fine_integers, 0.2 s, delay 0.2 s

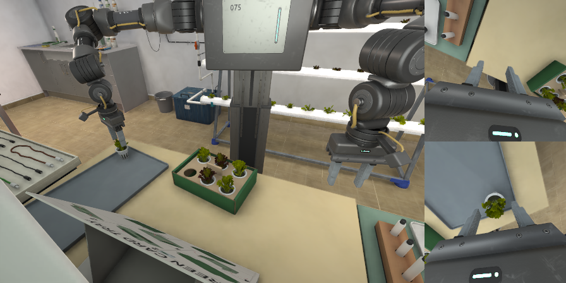R 331 -512 96, 0 0 -100, -51 -86 0, 68. L 514 254 169, 0 1 -100, 4 -100 -1, 50. Base. Camera 926 27 533, -81 -20 -55, -21 98 -4
33090,-51210,9603,30271,-8332,29,6820,51354,25388,16922,-31301,-591,11,4968,0,0,0

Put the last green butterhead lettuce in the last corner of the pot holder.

33019,-51263,5994,30371,-7921,-27,6220,51389,25379,16905,-31302,-592,18,4968,-5,0,-4
